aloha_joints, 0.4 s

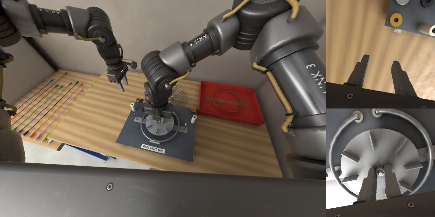R joints 112 -9 -110 113 -60 11 41, 374 33 119, 0 0 -100, -18 -98 0, 15. L joints 114 27 -120 98 -69 19 58, 551 240 163, 0 0 -100, -98 18 0, 41. Torso joints 748. Base. Head 3 55. Camera 122 4 583, 57 3 -82, 5 -100 0
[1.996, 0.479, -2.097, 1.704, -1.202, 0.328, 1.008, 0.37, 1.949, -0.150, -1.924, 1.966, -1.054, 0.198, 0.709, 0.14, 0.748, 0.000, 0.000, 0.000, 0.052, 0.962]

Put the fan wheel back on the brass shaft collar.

[1.996, 0.478, -2.097, 1.704, -1.202, 0.328, 1.008, 0.37, 1.919, -0.156, -1.946, 1.959, -1.049, 0.167, 0.703, 0.29, 0.748, 0.000, 0.000, 0.000, 0.052, 0.961]
